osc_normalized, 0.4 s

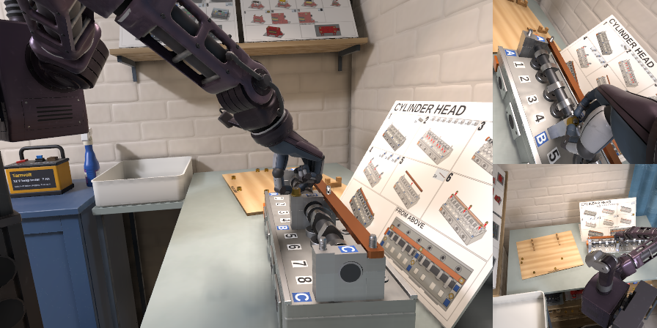R 237 -534 130, 0 0 -100, 94 -34 0, 8, tips 16 25 89, 15 54 91, 5 38 58, -8 35 52, -18 33 48. Base. Camera -203 -811 294, 74 64 -21, 65 -76 -5

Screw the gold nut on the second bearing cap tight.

[0.000, 0.000, 0.000, 0.000, 0.000, 0.000, 0.95, -0.043, 0.031, -0.002, 0.034, -0.037, -0.006, 0.000, 0.000, 0.000, 0.000, 0.000, 0.000, 0.000, 0.000, 0.000, 0.000, 0.000, 0.000]
